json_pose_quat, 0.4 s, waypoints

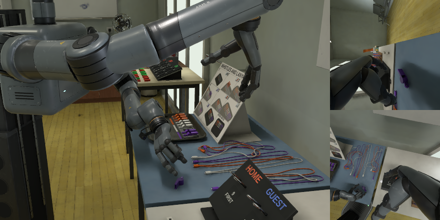R 589 -138 385, -62 24 -75, 78 15 -61, 96, tips 17 -13 122, 29 106 123, 6 107 125, -18 107 121. L 458 0 69, 73 -15 -67, 9 99 -11, 52, tips 17 0 123, 28 -93 125, 6 -44 75, -13 -40 67. Base. Camera 597 -975 558, -18 94 -30, 98 18 -1
{"right": {"position": [0.589, -0.138, 0.385], "rotation": [0.330, -0.639, -0.681, 0.136], "gripper": 0.096, "thumb": [0.017, -0.013, 0.122], "index": [0.029, 0.106, 0.123], "middle": [0.006, 0.107, 0.125], "ring": [-0.018, 0.107, 0.121]}, "left": {"position": [0.458, 0.000, 0.069], "rotation": [0.399, 0.020, 0.914, -0.071], "gripper": 0.052, "thumb": [0.017, 0.000, 0.123], "index": [0.028, -0.093, 0.125], "middle": [0.006, -0.044, 0.075], "ring": [-0.013, -0.040, 0.067]}, "base": [0.000, 0.000, 0.000]}

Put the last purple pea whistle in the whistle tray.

{"right": {"position": [0.589, -0.137, 0.385], "index": [0.029, 0.106, 0.124]}, "left": {"position": [0.456, -0.003, 0.018], "rotation": [0.403, 0.027, 0.911, -0.078], "middle": [0.006, -0.044, 0.074], "ring": [-0.013, -0.040, 0.066]}}
